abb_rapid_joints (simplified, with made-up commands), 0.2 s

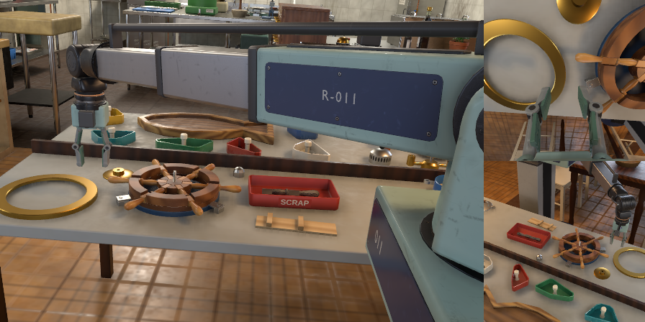R joints 43 84 199 203 0 -84 38, 682 -579 101, 0 0 -100, -99 -16 0, 44. Torso joints 666. Base. Camera 288 393 500, 5 -93 -36, -100 -7 7
MoveAbsJ [42.5,84.1,199.2,203.1,0.0,-84.3,38.0], v10, fine, tool0;
g_MoveTo 44.1;
Set_torso [666.4];
Set_base [0.0,0.0,0.0];

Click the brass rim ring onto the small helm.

MoveAbsJ [42.2,83.8,202.1,206.0,0.3,-83.9,39.2], v60, fine, tool0;
Set_base [-0.1,0.0,0.0];
